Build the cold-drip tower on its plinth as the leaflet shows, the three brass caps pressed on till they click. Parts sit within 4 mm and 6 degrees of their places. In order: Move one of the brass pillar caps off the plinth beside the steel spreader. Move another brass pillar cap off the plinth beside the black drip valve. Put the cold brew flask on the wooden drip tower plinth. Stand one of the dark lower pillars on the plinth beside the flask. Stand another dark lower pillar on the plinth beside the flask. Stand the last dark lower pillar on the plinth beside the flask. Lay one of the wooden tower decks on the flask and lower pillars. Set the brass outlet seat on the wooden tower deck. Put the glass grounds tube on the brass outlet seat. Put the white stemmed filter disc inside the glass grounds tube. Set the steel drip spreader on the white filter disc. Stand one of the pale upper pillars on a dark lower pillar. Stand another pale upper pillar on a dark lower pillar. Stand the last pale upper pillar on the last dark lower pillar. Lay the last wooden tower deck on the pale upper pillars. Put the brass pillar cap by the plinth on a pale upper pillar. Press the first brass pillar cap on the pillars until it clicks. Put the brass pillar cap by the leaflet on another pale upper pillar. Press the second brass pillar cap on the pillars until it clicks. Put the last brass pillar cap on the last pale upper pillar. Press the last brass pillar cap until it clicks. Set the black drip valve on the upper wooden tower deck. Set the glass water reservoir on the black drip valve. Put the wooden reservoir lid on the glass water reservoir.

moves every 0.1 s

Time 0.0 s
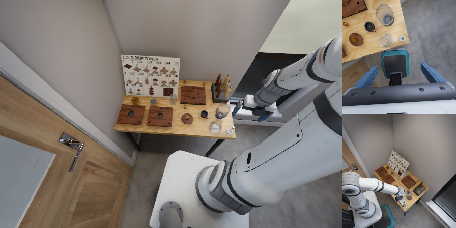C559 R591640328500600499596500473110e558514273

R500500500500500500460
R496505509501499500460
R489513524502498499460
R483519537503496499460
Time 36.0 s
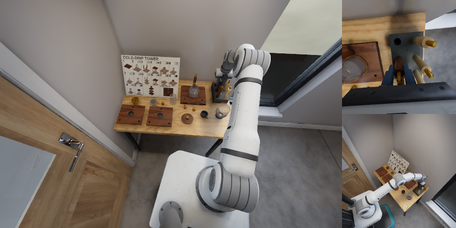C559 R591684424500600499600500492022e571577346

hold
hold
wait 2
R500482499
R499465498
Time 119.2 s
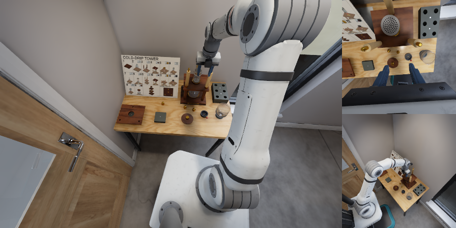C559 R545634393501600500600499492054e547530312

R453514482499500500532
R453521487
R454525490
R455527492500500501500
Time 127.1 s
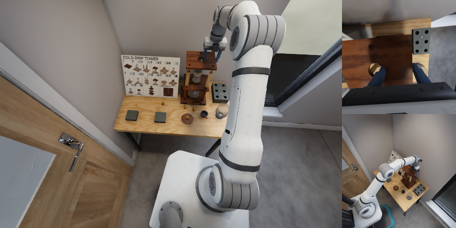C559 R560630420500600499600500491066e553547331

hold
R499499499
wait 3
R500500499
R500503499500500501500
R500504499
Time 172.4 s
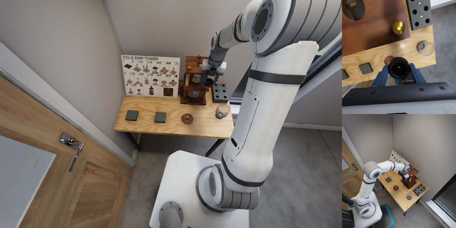C559 R554636386500600499596499472053e549527308

R487464533500508500500
R487476540500507500500
R487486546500507500500
R490500549500506500500
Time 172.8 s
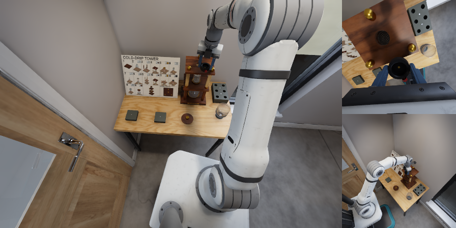C559 R548625403500600498592499461053e547533317

R493510548501504500500
R496515539
R498514529
R499509515
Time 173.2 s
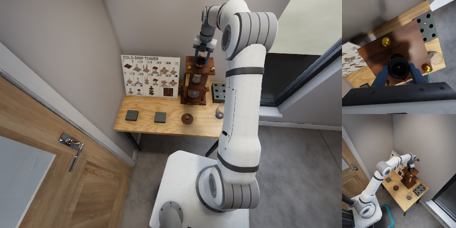C559 R546630420500600499591499458053e546546331

hold
hold
hold
hold
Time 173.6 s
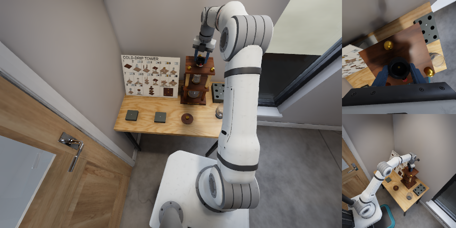C559 R546631421500600499591499458053e546547332

R501501500
R501503500
R500505500
R500505499
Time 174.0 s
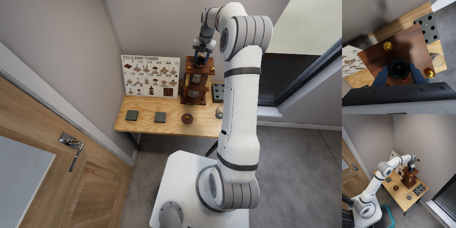C559 R546632421500600499591499458053e546547332

R500505499
R500505500
R500505500
R500505500
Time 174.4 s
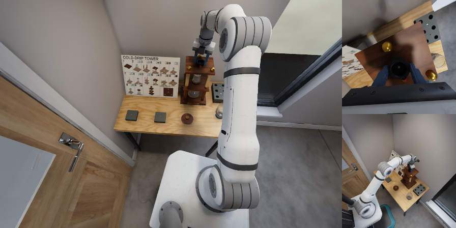C559 R546635421500600499591499458053e546548332

hold
hold
hold
R500501499500500500511
hold
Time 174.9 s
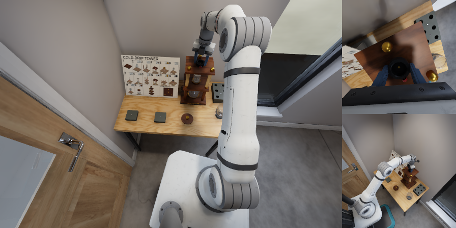C559 R546635421500600499591500458053e546548333

hold
hold
hold
hold
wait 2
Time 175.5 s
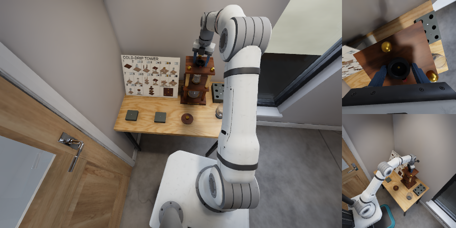C559 R546636421500600499591499458064e546548333

R500483499
R501467495500499500538
R504464481500497500500
R508472467500496500500
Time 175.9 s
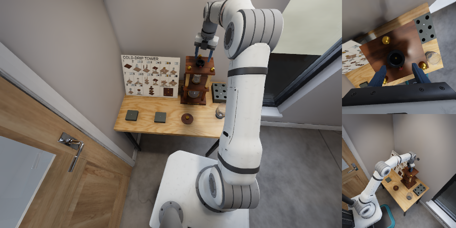C559 R547624415500600499592499461070e547543327

R514488458500496500500
R519504455500495500500
R523518457499494500500
R525525461499494500500
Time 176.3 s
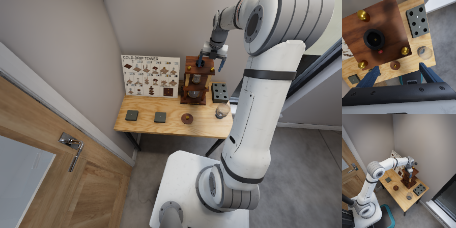C559 R556627397500600499595500468102e550530314

R527530466500493500500
R528534470500493500500
R528537475499493500500
R528540479499493499500
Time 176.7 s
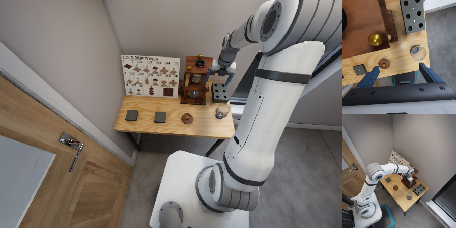C559 R568642385500600499598500478102e555528310

R528542482500494499500
R527542484500494500500
R527543487500494500500
R526545489500495499500
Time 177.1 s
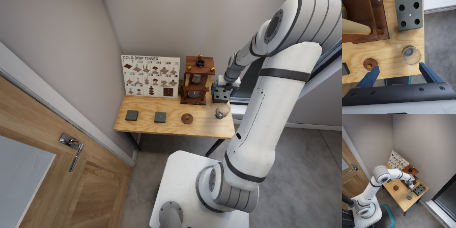C559 R580661378500600499599500488102e562533316

R525546490500496499500
R525545491500497500500
R522539493500498500500
R517531494
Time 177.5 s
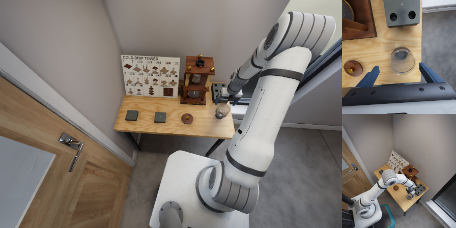C559 R589680374500600499600500491102e571543324

R509517496
R503505499
hold
hold
R500510499
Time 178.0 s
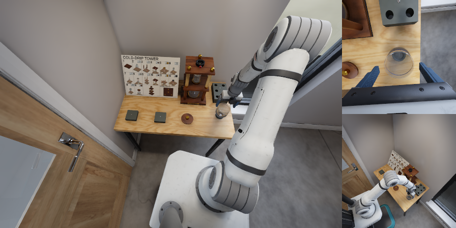C559 R591682374500600499600500491102e573546326

R500521498
R500523499
R500517500
R500509499
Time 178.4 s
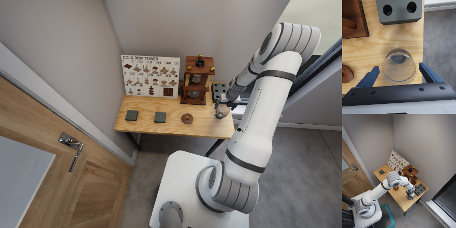C559 R591691373500600499600500491102e575551330

hold
hold
R500499500500500500477
hold
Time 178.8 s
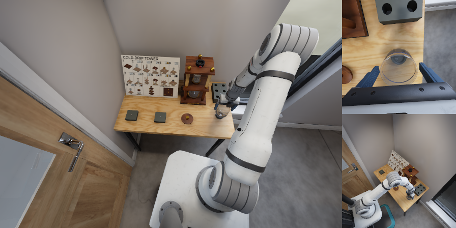C559 R591691373500600499600500491099e575552330

hold
hold
hold
hold
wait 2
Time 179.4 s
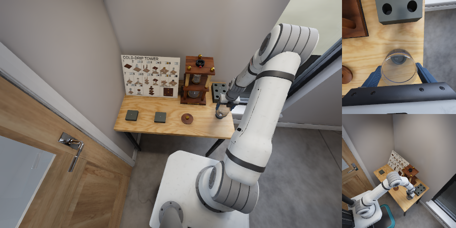C559 R591691373500600499600500491084e575552330

R499483500
R498465500
R495451500
R491446501
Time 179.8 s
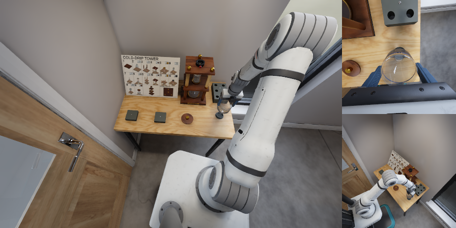C559 R589676374500600499600500491084e572543324

R486445503
R482447503
R479448504
R476449506
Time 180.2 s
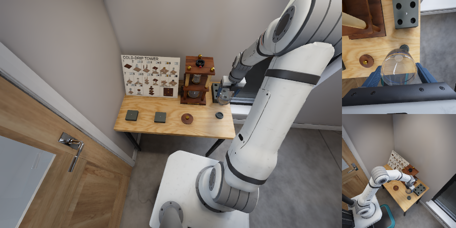C559 R581653375500600499600500491084e564531312

R474451508
R472453510
R470454511
R469455513
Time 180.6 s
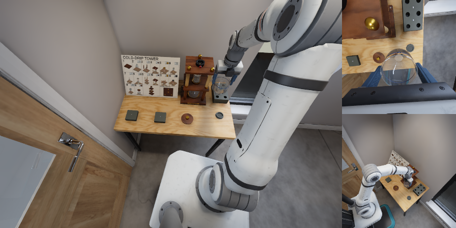C559 R569632380501600499600499491084e556524303

R469456516
R469458520
R469461525
R471464530
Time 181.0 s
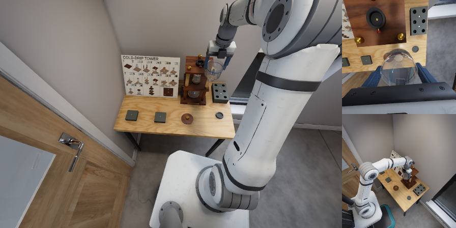C559 R555614389501600499600499491084e550523302

R475471537
R480478545
R486490551
R490500552
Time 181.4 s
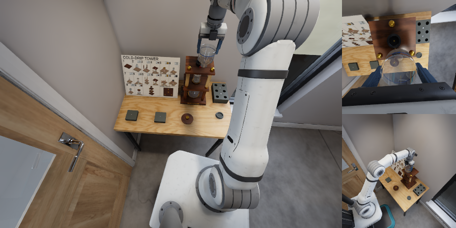C559 R548607409501600498600499491084e547532316

R494507545
R495509534
R497505518
R499501505
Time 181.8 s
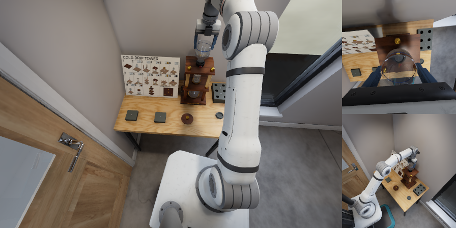C559 R546610421500600498600499491084e546544329

hold
hold
hold
R501501500
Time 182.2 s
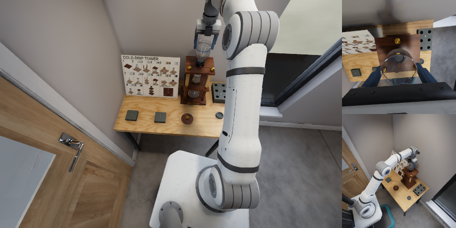C559 R546610421500600499600499491084e546544329

R501503499
R501504499
R500504500
R500504500
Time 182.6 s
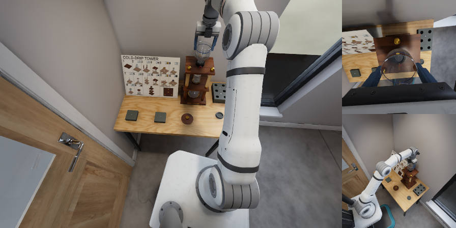C559 R546612421500600499600499491084e546544329

R500504500
R500504499
R500504499
R500503500
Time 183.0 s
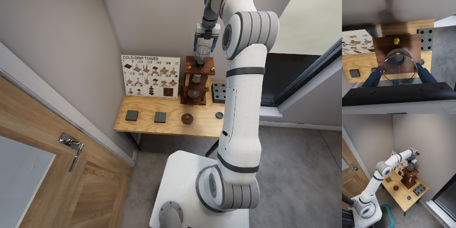C559 R546614421500600499600499491084e546544329

R500503500
R500502500
hold
hold
R500500500500500500510
